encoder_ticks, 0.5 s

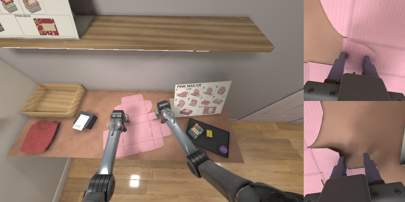R joints 15 -1 -10 73 6 -80 8, 541 -179 34, 13 -1 -99, -6 -100 1, 39. L joints 21 -4 -15 63 1 -76 11, 560 119 24, 14 -1 -99, -6 -100 0, 39. Torso joints 742. Base. Camera 224 -18 878, 47 -13 -87, -27 -96 0
2219,2031,1930,2876,2111,1134,2144,39,2284,2000,1876,2763,2061,1180,2174,39,742,0,0,2048

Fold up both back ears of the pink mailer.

2223,2025,1898,2924,2127,1081,2161,39,2283,2000,1873,2760,2062,1184,2176,40,742,0,0,2048
